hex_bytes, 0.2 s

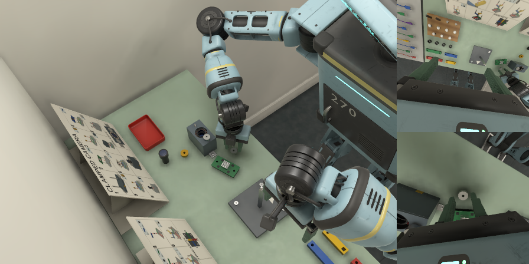R 18 1169 710, 0 100 -1, 96 0 -29, 36. L 120 803 305, 0 100 0, -58 0 81, 110. Base. Camera 1208, -8 83 55, 100 9 0

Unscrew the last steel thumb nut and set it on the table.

7F37E466180A7FCC0FABB800800800800800800000800800800
